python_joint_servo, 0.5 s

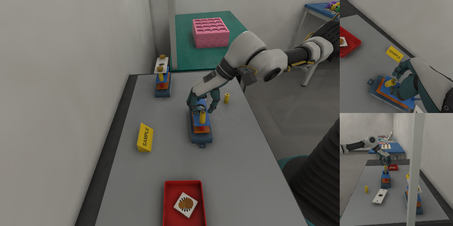R joints 28 17 70 -5 -67 34, 570 -428 138, 0 0 -100, 80 -60 0, 28, tips 15 26 124, 24 69 125, 7 69 126, -10 41 60, -22 40 55. Torso joints 425. Base. Camera 899 -117 538, -40 -63 -67, -81 59 -7
arm.servo_j([0.484, 0.298, 1.223, -0.083, -1.166, 0.590])
arm.gripper.move(0.028)
arm.move_thumb(0.015, 0.026, 0.124)
arm.move_index(0.024, 0.069, 0.125)
arm.move_middle(0.007, 0.069, 0.126)
arm.move_ring(-0.010, 0.041, 0.060)
arm.move_little(-0.022, 0.040, 0.055)
torso.move(0.425)
base.move(0.000, 0.000, 0.000)

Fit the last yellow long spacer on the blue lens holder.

arm.servo_j([0.359, 0.408, 1.511, 0.029, -1.336, 0.606])
arm.move_middle(0.007, 0.068, 0.126)
arm.move_ring(-0.010, 0.040, 0.065)
arm.move_little(-0.021, 0.039, 0.059)
